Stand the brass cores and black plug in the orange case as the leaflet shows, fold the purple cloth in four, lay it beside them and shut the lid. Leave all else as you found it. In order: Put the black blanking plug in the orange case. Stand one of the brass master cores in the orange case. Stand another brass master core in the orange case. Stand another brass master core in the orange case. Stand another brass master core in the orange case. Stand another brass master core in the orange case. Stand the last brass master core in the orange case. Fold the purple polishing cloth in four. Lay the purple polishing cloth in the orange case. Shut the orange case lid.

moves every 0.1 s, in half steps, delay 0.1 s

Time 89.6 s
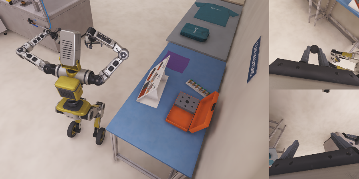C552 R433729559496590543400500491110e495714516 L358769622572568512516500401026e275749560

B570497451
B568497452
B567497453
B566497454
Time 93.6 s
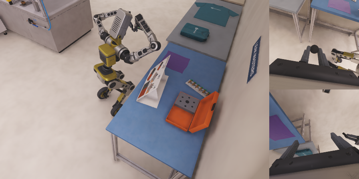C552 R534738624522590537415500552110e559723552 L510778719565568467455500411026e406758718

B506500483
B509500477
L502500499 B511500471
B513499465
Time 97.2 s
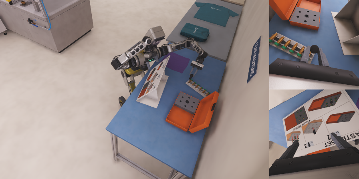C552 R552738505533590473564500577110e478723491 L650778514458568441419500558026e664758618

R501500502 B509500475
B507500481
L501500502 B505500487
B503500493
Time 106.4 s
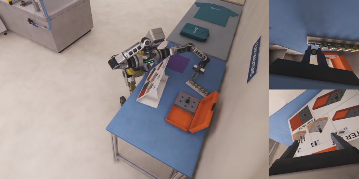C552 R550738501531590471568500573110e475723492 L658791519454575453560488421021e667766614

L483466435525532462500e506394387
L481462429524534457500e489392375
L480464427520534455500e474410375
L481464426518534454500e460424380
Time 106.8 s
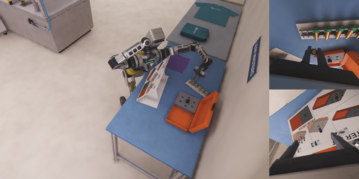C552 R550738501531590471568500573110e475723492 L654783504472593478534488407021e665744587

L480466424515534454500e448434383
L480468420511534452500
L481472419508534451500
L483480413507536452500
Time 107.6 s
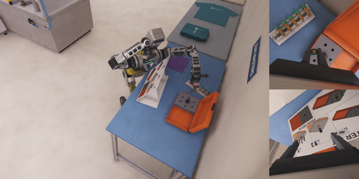C552 R550738501531590471568500573110e475723492 L647774468533594488478495403021e636730544

L490498399488534453500
L490508406485532457500
L493520421485528464500
L497534452490518478500
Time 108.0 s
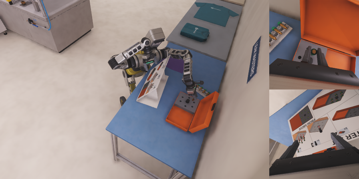C552 R550738501531590471568500573110e475723492 L644775447557576470454500411021e625734534

L499538484
L502524499e513512498
hold
hold
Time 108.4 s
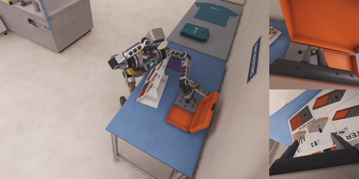C552 R550738501531590471568500573110e475723492 L644781443560572464449500414021e626736533

hold
L501510502
L503518501
L503522501
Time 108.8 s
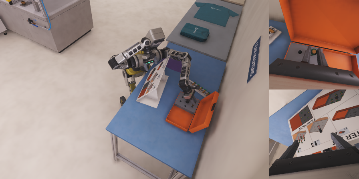C552 R550738501531590471568500573110e474723492 L644783443560572465449500414021e627737533

L500522500
L500526500501500502500
L500526500
L500520500
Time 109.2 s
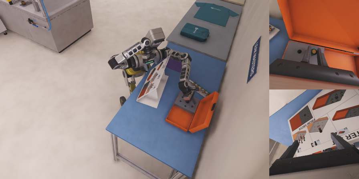C552 R550738501531590471568500573110e474723492 L644788443559572465449500414021e628739532

L500514500500500500510
L500508500500500500509
hold
hold
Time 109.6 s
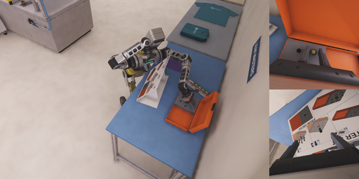C552 R550738501531590471568500573110e475723492 L644790443559572465449500414030e628740532

L500496500
L500478500
L500458507501498502500
L505450533504492514500
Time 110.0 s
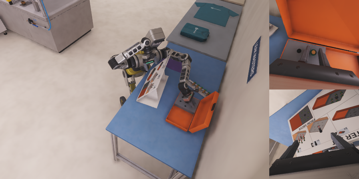C552 R550738501531590471568500573110e475723492 L644787443559572465449500414030e628738533

L515452562510482529500
L520466583512476540500
L521482592513472544500
L521488596511470548500
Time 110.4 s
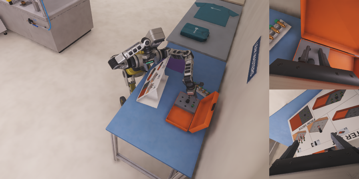C552 R550738501531590471568500573110e474723492 L647778458545587478462496407030e637733542

L521490596507468550500
L522494591503468548500
L525498587502468547500
L524504583498468547500
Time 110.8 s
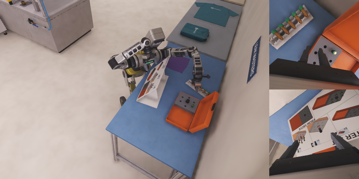C552 R550738501531590471568500573110e474723492 L653776480511599489491490401030e651734557

L525510577495466547500
L526516571494464545500
L526518567491464544500e545538588
L527520566488464544500
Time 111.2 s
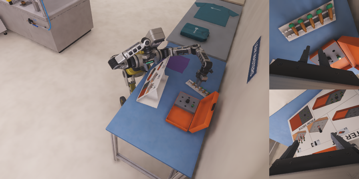C552 R550738501531590471568500573110e474723492 L658778494484597483518486403030e663742576

L527520566485466542500
L527520566482466541500
L526520564480464538500
L525524563478464536500
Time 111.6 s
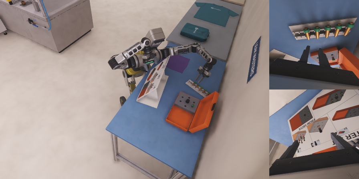C552 R550738501531590471568500573110e475723492 L664783509461585464548485414030e669756600

L522528555480468531500
L515534533486480519500
L506534513496494508500
L501522502
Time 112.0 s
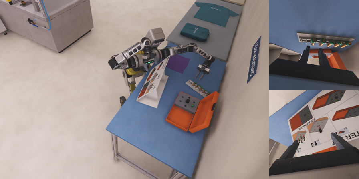C552 R550738502531590471568500573110e474723492 L668789519455571445567485427030e667767614

hold
hold
hold
L496522493
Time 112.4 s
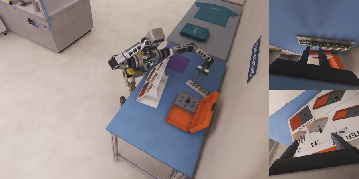C552 R550738501531590471568500573110e475723492 L668791519455571446566486426030e667767614

L491542487
L491540487
L493526490
L496516493
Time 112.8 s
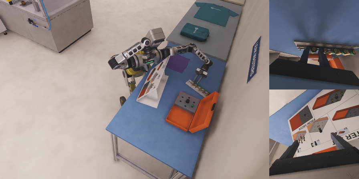C552 R550738501531590471568500573110e475723492 L666799516455571446566486426030e667768614

L497510495500500500470
hold
hold
hold
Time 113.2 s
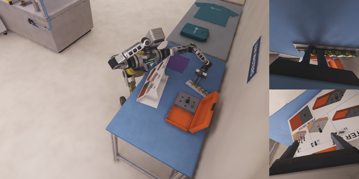C552 R550738501531590471568500573110e475723492 L666800516455571446566486426021e668768613

L500498500
L500482500
L499462496501502497500
L495452482508514487500
L488452467518526476500e511438423
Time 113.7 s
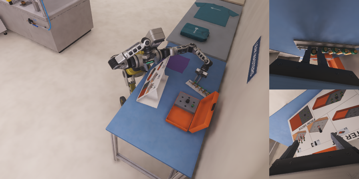C552 R550738502531590471568500573110e475723492 L666795515455573448564485425021e668765609

L483458456521532467500e504426408
L483464453520534462500
L485470452519534463500
L483468453516534463500
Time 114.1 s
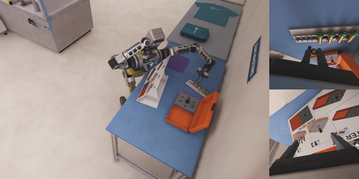C552 R550738501531590471568500573110e475723492 L662785504468591473536486408021e667749588

L482468452514534459500
L482468452511534459500
L484472451508534458500
L484474448507534457500
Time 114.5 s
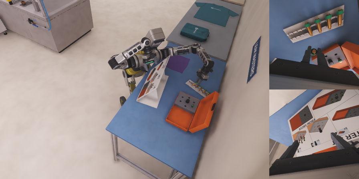C552 R550738501531590471568500573110e475723492 L658778493493599487506488401021e660739571

L485478445504534456500
L485484442501534458500
L488488438497536459500
L487492434495536457500e460480459
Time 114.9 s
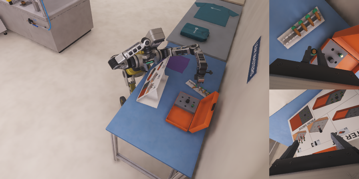C552 R550738501531590471568500573110e475723492 L655775482519597488480492402021e651733558

L488496431492534460500e464482464
L488496431488536460500
L489496433486536461500
L489498433484534462500
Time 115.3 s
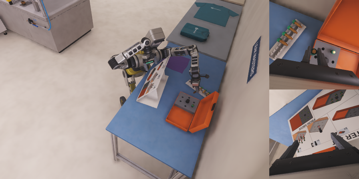C552 R550738501531590471568500573110e475722492 L652773467543586473452497412021e644730551

L489512437482530466500
L492526448482526473500
L495532472488516486500
L499534491
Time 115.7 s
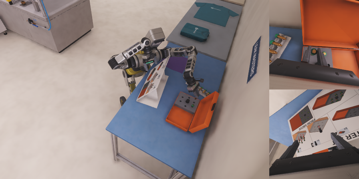C552 R550738501531590471568500573110e474723492 L650777454554570453434500425021e643732549

L500522500
hold
hold
hold
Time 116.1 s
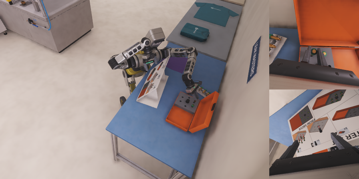C552 R550738501531590471568500573110e474722492 L650781454553570452434500425021e643733548

hold
L500510500
L500518500499500498500
L500522500
L500522500
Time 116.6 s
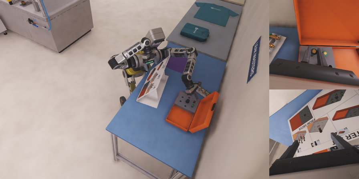C552 R550738501531590471568500573110e474723492 L650784454554569452434500425021e644734548

L500524500
L500526500
L500522500
L500514500500500500510
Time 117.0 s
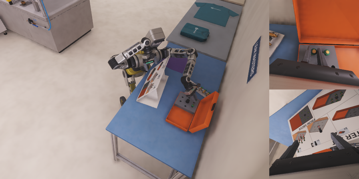C552 R550738501531590471568500573110e474723492 L650789454554569452434500425021e644736547

L500506500500500500509
hold
hold
L500498500
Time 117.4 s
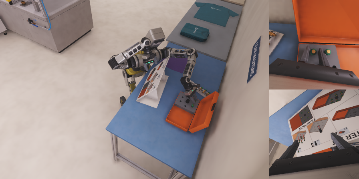C552 R550738501531590471568500573110e474722492 L650790454554569452434500425030e644736547

L500478500
L502456503502498503500
L508448526509488513500e496476515
L516454549516476528500
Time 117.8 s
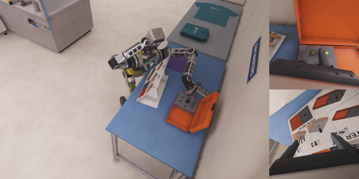C552 R550738501531590471568500573110e474722492 L651782456552573456437499423030e644733549

L520468566518470538500
L521482570519468543500
L522488572516466545500
L522490572512464547500
